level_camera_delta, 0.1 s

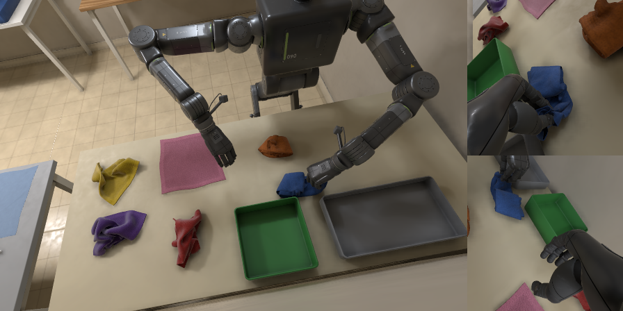R -104 747 430, 0 100 0, 64 0 -77, 41, tips 15 19 125, 21 75 126, 4 75 125, -13 76 121, -28 77 109. L 236 846 363, 14 99 2, 98 -14 14, 0, tips 14 -38 125, 20 -54 127, 4 -52 126, -13 -47 122, -28 -49 109. Base. Camera 910, -9 87 49, 99 10 0

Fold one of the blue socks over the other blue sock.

R500500500500500500501t500500500i500500500m500500500r500500500l500500500 L480492498501502487500t505464482i500521491m501510495r500500500l500500500 B500500500
